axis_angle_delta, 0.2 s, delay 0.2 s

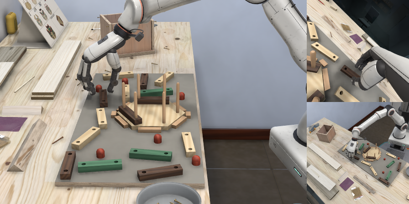R 693 -357 60, 1 0 -100, 100 0 1, 39, tips 21 36 176, 29 97 178, 6 97 178, -18 98 173, -39 101 155. Base. Camera 829 1246 736, -18 -89 -42, -98 20 -1

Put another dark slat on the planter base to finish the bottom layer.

position: -0.1 0.1 -2.6; rotation: 0.24 0.31 -0.92 0.4; gripper: 2.2; thumb: 0.1 1.2 -0.1; index: 0.0 -0.9 -0.1; middle: 0.0 -0.7 0.0; ring: 0.0 -1.0 0.0; little: 0.0 -1.0 0.0
base: 0.0 0.0 0.0
